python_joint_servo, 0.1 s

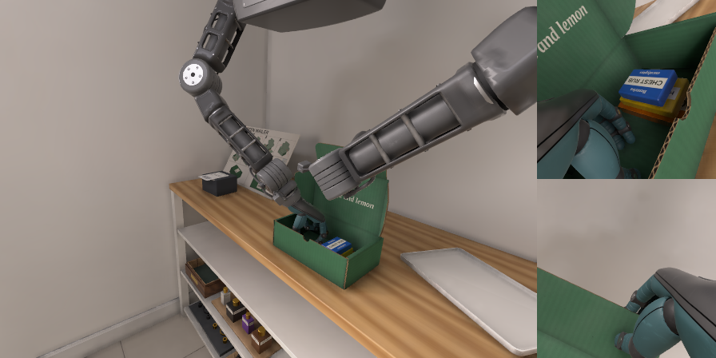R joints -35 43 -69 100 55 86 -44, 99 -136 1049, 82 21 -53, 54 -2 84, 0, tips 16 38 123, 21 55 123, 5 51 124, -12 52 122. L joints -31 13 -58 77 109 29 -107, 33 -32 797, 0 -1 -100, -81 59 0, 30, tips 12 -23 124, 23 -67 125, 6 -69 125, -10 -41 65. Torso joints 721. Base. Camera -508 -445 1185, 65 71 -29, 74 -67 3
right.servo_j([-0.616, 0.757, -1.210, 1.745, 0.961, 1.508, -0.769])
right.gripper.move(0.000)
right.move_thumb(0.016, 0.038, 0.123)
right.move_index(0.021, 0.055, 0.123)
right.move_middle(0.005, 0.051, 0.124)
right.move_ring(-0.012, 0.052, 0.122)
left.servo_j([-0.532, 0.226, -1.010, 1.344, 1.899, 0.500, -1.863])
left.gripper.move(0.030)
left.move_thumb(0.012, -0.023, 0.124)
left.move_index(0.023, -0.067, 0.125)
left.move_middle(0.006, -0.069, 0.125)
left.move_ring(-0.010, -0.041, 0.065)
torso.move(0.721)
base.move(0.000, 0.000, 0.000)

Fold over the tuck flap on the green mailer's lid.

right.servo_j([-0.623, 0.728, -1.219, 1.682, 0.926, 1.554, -0.748])
right.move_thumb(0.018, 0.063, 0.112)
right.move_index(0.020, 0.045, 0.120)
right.move_middle(0.005, 0.043, 0.120)
right.move_ring(-0.012, 0.051, 0.122)
left.servo_j([-0.523, 0.220, -1.010, 1.312, 1.849, 0.496, -1.808])
left.move_thumb(0.015, -0.025, 0.125)
left.move_index(0.023, -0.069, 0.126)
left.move_ring(-0.010, -0.040, 0.064)
